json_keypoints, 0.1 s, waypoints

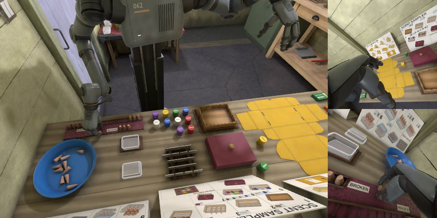R 290 -384 844, -1 1 -100, 89 -46 -2, 8, tips 16 30 124, 25 63 126, 6 44 70, -13 41 62. L 371 420 1226, 1 0 -100, -98 -17 -1, 96, tips 17 13 122, 29 -106 123, 6 -107 125, -18 -107 121. Base. Camera 796 -207 1551, -59 21 -78, 35 94 -1
{"right": {"points": [291.3, -386.1, 964.1, 277.6, -378.0, 844.4, 302.0, -390.6, 843.9], "thumb": [16.0, 29.5, 123.6], "index": [24.9, 63.2, 125.8], "middle": [5.6, 43.9, 69.6], "ring": [-13.3, 41.2, 62.1]}, "left": {"points": [370.1, 420.1, 1345.9, 314.0, 410.3, 1225.4, 428.3, 430.5, 1226.4], "thumb": [16.9, 12.6, 122.0], "index": [29.1, -106.0, 123.5], "middle": [5.6, -106.9, 124.6], "ring": [-18.0, -107.0, 121.0]}, "base": [0.0, 0.0, 0.000]}

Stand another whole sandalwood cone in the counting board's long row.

{"right": {"points": [291.3, -386.6, 964.4, 275.2, -377.3, 844.8, 304.4, -392.5, 844.2], "thumb": [16.0, 24.6, 123.7], "index": [24.8, 64.9, 125.7], "middle": [5.6, 43.9, 70.4], "ring": [-13.2, 40.8, 62.2]}, "left": {"points": [369.8, 420.7, 1346.1, 313.4, 410.8, 1225.8, 427.9, 429.4, 1226.5]}}
